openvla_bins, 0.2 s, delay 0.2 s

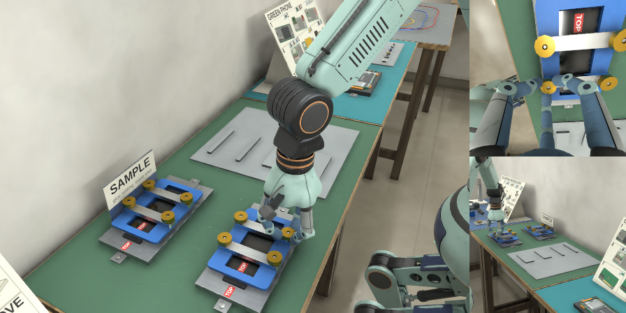R 100 136 693, 2 83 56, -46 -49 74, 21, tips 0 -18 146, 18 7 146, -16 7 145. Base. Camera 554, -2 -83 -56

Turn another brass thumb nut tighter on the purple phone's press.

128 128 128 128 130 129 10 128 128 128 129 128 128 128 128 128 128 128 128
